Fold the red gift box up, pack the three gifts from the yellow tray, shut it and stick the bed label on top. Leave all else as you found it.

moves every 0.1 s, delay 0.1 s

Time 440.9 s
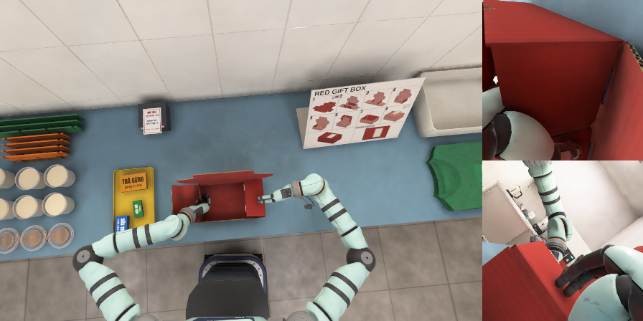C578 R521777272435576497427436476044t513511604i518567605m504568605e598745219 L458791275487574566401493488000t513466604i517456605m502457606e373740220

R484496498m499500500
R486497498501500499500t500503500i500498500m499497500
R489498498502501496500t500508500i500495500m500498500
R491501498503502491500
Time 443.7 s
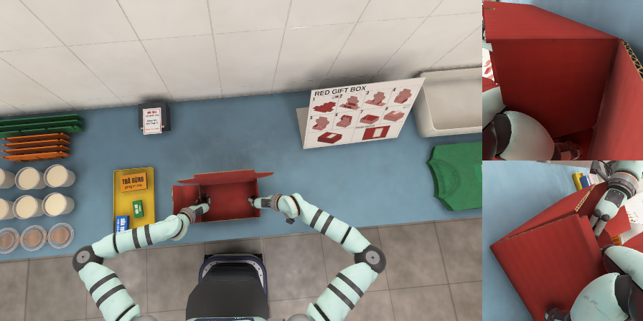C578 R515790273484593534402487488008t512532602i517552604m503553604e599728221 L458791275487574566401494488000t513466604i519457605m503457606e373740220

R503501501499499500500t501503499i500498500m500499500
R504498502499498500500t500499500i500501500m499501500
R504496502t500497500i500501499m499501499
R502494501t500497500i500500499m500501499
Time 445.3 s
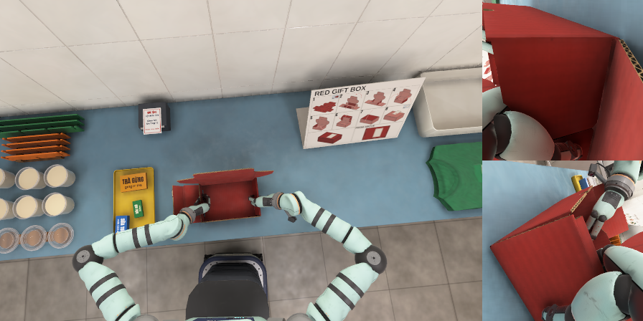C578 R516789274483593532402487487016t513533605i518561605m503560606e599728220 L458791275487574566401493488000t513466604i519457605m503457606e373739220

Rt502519491i499485496m501490497
Rt505532481i499476491m501485495 Lt506472485m502516490
Rt506535476i499474490m501484494
hold
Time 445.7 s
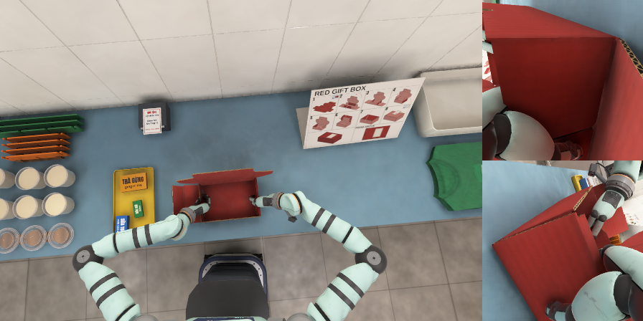C578 R517789274483593532402487487006t513538603i517556605m504557605e599728220 L458791275487574566401493488000t513466604i519457605m503457606e373739220

Rt507533477
hold
Rm500488495
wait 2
R499502499t507531479i503480492m500489495
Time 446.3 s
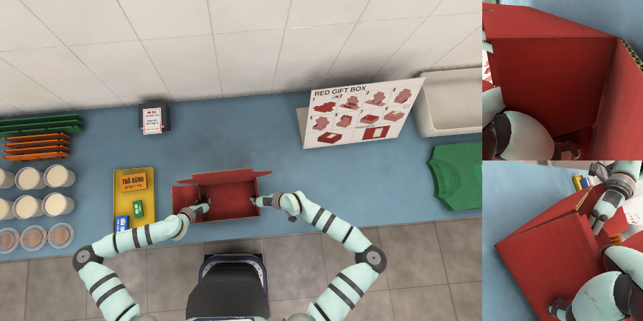C578 R517789274484593532402487487003t512539602i514554604m503555604e599728220 L458791275487574566401493488000t514467604i519457605m503457606e373739220

R499505499t506528482i503482493m500490496
R499504499t506526483i502483493m500491496
R499504499t505525485i499485494
Rt504524486
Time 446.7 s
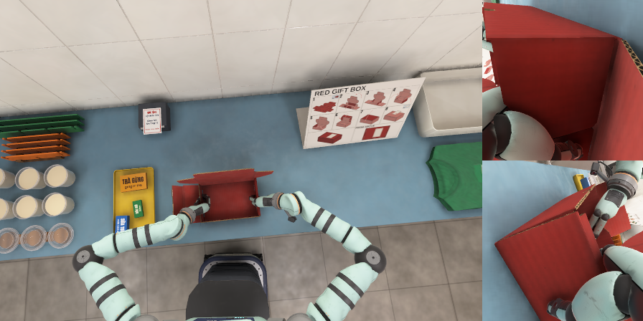C578 R517790274483593532402487487003t512539602i518554604m503555604e599729220 L458791275487574566401493488000t514467604i519457605m503457606e373739220

Rt504523487i499486495m501492497
hold
Rt505522488
Rt504519490i500489496m500493498
R499506499500498503500t503515493i500492497m500495498
R499508499500497507500t503511495i500494498m500496498
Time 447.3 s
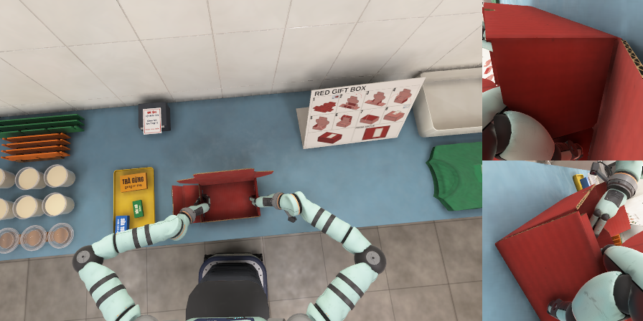C578 R517790274483593532402487487003t512539603i517554604m503555604e599729220 L458791275487574566401493488000t514467604i519457605m503457606e373739220

R499510499499497508500t502510496i500496499m500498499
R500512500499497507500t502509497i500497500
R501513500t503509497i500499500m500499500
R502513500t503509497m501500500
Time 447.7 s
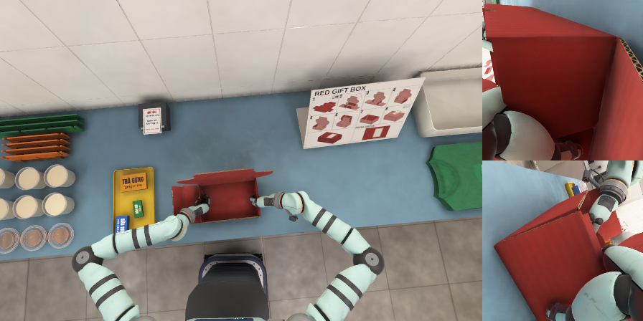C578 R516791274474592531404478484007t511535604i517554604m503554604e600734219 L457791274487574566401494488000t514467604i519457605m503457606e373740220

R502513500501498503500t503509497i500499500
Rt503508497
Ri500499500
Rt503508498
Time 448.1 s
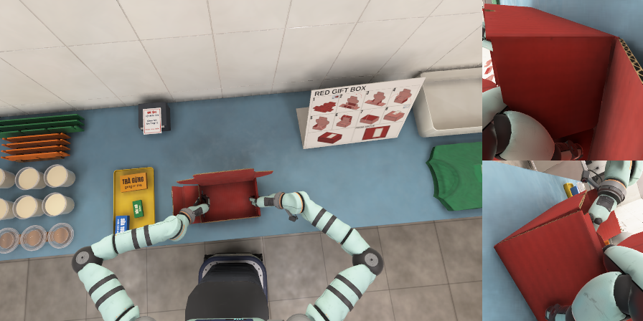C578 R516791274474592530404478485009t511534604i517556604m504555604e600735219 L457791274487574566401494488000t514467604i519457605m503457606e374740220

hold
R502512500
hold
hold
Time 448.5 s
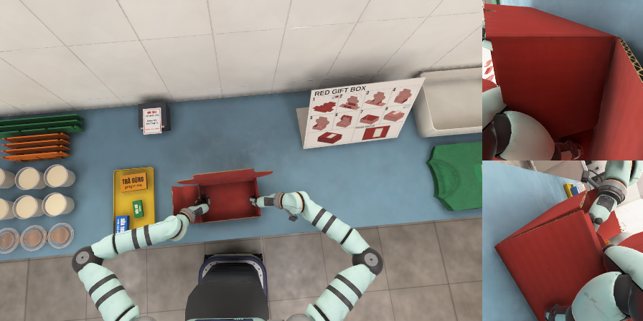C578 R516791274474592530404478485010t510534604i517556604m504555604e600735219 L457791274488574566401494488000t514467604i519457605m503457606e374740220

Rt503512496i500496499m500498500
Rt505524488i500488496m500494498
Rt508536477i500479491m500489495
Rt508538474i500478491m500488495
hold
Ri496483493
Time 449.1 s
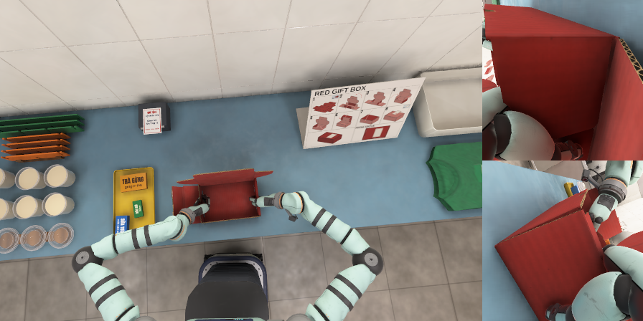C578 R516791274475592530404478485004t511535604i521551603m504552603e600735219 L457791274487574566401494488000t514467604i519457605m503457606e374740220

Ri492485493
hold
Rt508535477m500493497
Rt507529483i501488495m500495498
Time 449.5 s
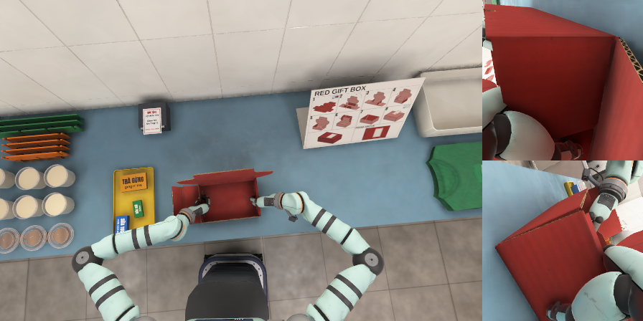C578 R516791273475592530403478486003t510535603i516551603m504552603e600734219 L457791274487574566401494488000t514467604i519457605m503457606e374740220

Rt506526486i502491496m500496498
Rt506523489i501492498m500497499
Rt505521490i500494498m500498499
Rt505520491i500495499
Rt504519491
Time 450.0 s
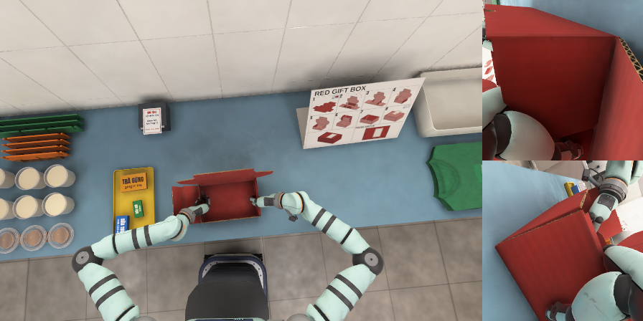C578 R516791274475592530404478485005t511535604i518552604m503553604e600735219 L457791274487574566401494488000t514467604i519457605m503457606e374740220

Rt504518492i500496499m500498500
Rm500499500
Rt504516493i500497499
R502512500t504515494i500498499 Lm501516489
Rt504513495i500499500m501500500
hold
Rt503512496i500499500
Ri500499500
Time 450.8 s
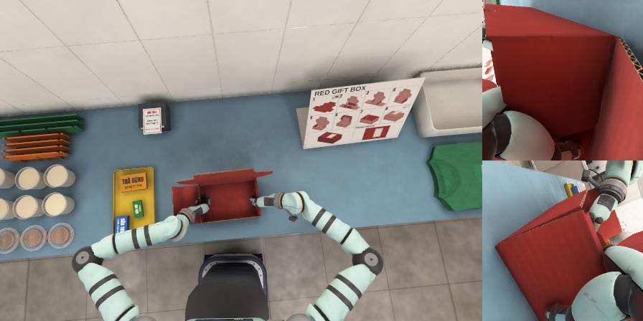C578 R516791274474592530404478485007t511534604i518553604m504554604e600735219 L457791274487574566401494488000t514467604i519457605m504457606e374740220

Rt503511496m499500500
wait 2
R501507502502497501500t504514495i500497499
R500502503502497498500m500499500
R498500502502500495500
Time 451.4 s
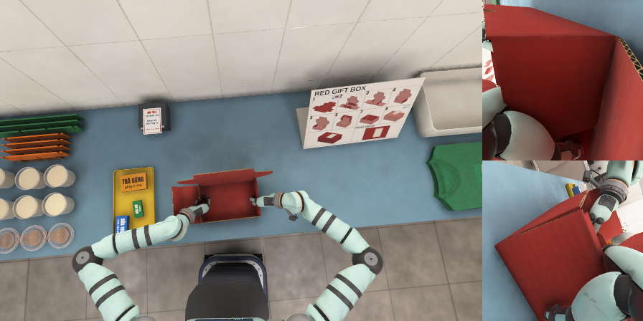C578 R516791274476592530403480484007t511534604i518553604m503554604e599735219 L458791274487574566401494488000t514467604i519457605m504457605e374740220

R497500501502502491500m500498499
R497501500502503489500t502513495i499496499m500497499
R496502499503504489500
R497505499502503493500
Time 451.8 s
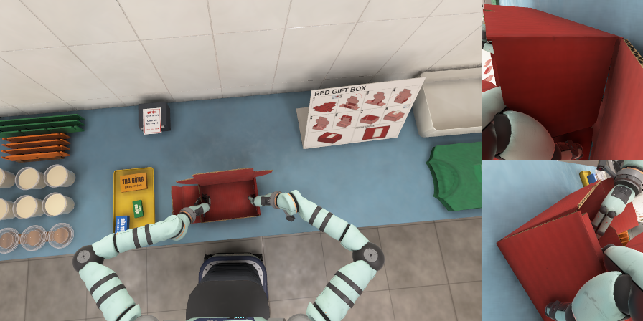C578 R516791275490594533401494487005t512537603i518554604m503555604e597727222 L458791275487574566401493488000t514467604i519457605m504458605e373739220

R499508499
R500508499
R499508500t502512495
R499508500t503513495
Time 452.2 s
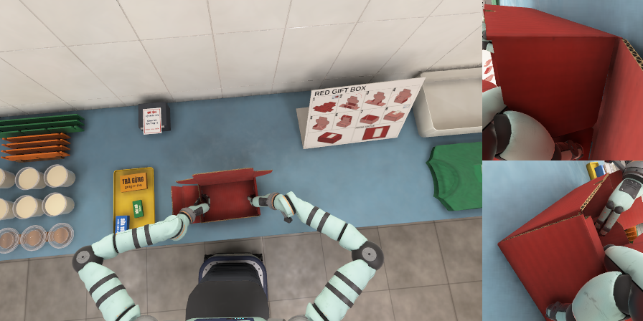C578 R515792274495594534401498489005t511536604i517553604m503554604e595725224 L458791275487574566401493488000t514467604i519457605m504458605e373739220

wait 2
R500509500m501498499
R500510500t503513495
R500511500t503512495
R500512500i500497500
Rm500499500
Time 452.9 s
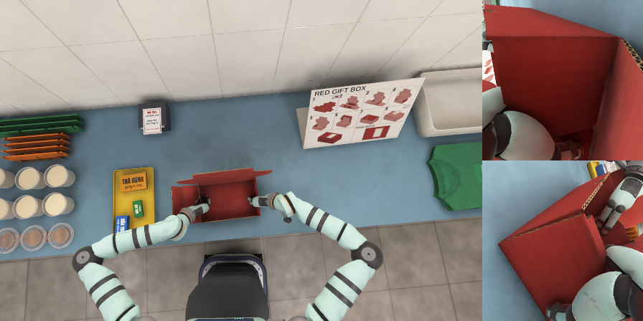C578 R515792274495594534401498490005t511535604i517553604m504553604e595725224 L458791275487574566401493488000t514467604i519457605m504458605e373739220

hold
hold
R501507501498498501500
R502502501494497503500
R502501502490497507500t504512496
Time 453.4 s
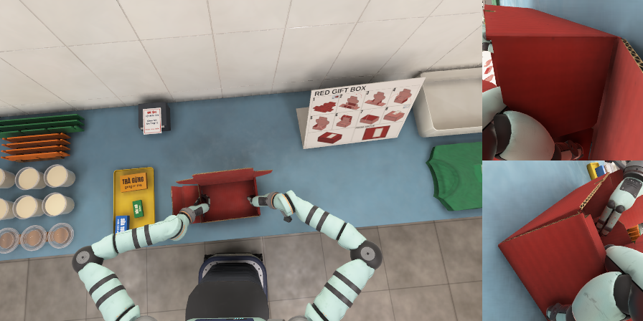C578 R515792274495595530401498489005t510535603i517553604m504554604e595725225 L458791275487574566401494488000t514467604i519457605m504458605e373740220

R502501502486497510500
R503501502484497511500
R501501502485497511500t503511496i500496498m500498499
R501502501490498511500m500497499
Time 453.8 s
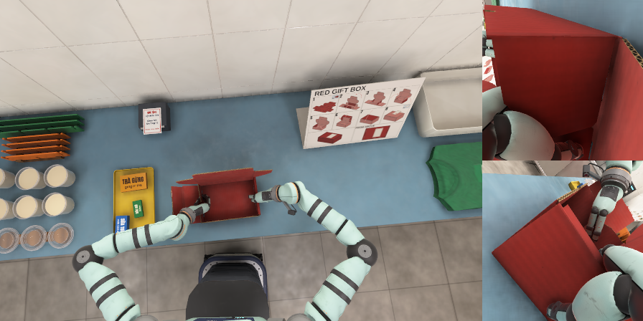C578 R516792275481598509402483487005t510537603i517554605m504555605e594731225 L458791275487574566401493488000t514467604i519457605m504458605e373739220

R501503500494499511500i500497499
R502506499497499508500t505513495
R502509499498500506500
R502511500
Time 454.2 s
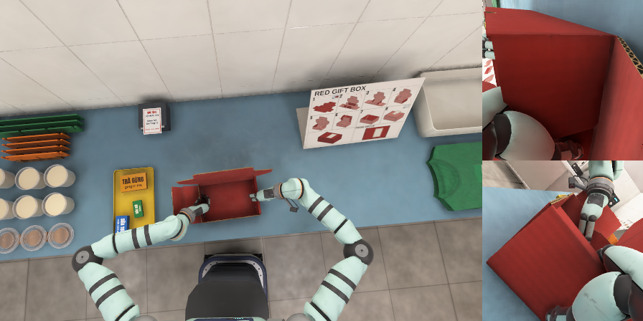C578 R515792275472596503405473488009t508533604i517554604m504554604e593736225 L457791274487574566401494488000t514467604i519457605m504458605e373739220

R502512500
hold
hold
hold
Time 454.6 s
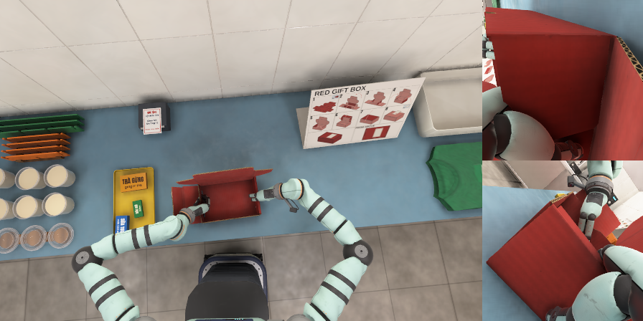C578 R515792275472596503405473488009t508532604i517554604m504554604e593737225 L457791274487574566401494488000t514466604i519457605m504458605e374739220

Rt506519493i500493498m500497499
Rt508531484i500485495m500493497
Rt510540474i500478490m500489495
hold
Ri500483492
